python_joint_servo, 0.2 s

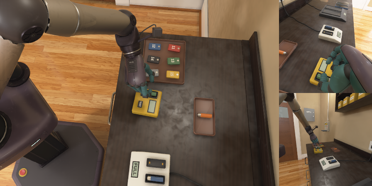R joints -78 46 16 90 123 -75 0, 225 488 90, 35 32 -88, 66 -75 -1, 14, tips 18 27 106, 18 67 107, 6 44 74, -10 40 66, -22 39 60. Torso joints 729. Camera 493 221 849, -33 26 -91, 63 78 -1
arm.servo_j([-1.364, 0.800, 0.273, 1.568, 2.155, -1.304, -0.006])
arm.gripper.move(0.014)
arm.move_thumb(0.018, 0.027, 0.106)
arm.move_index(0.018, 0.067, 0.107)
arm.move_middle(0.006, 0.044, 0.074)
arm.move_ring(-0.010, 0.040, 0.066)
arm.move_little(-0.022, 0.039, 0.060)
torso.move(0.729)

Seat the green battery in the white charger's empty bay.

arm.servo_j([-1.378, 0.859, 0.264, 1.566, 2.132, -1.283, 0.041])
arm.move_index(0.017, 0.068, 0.107)
arm.move_little(-0.021, 0.039, 0.060)
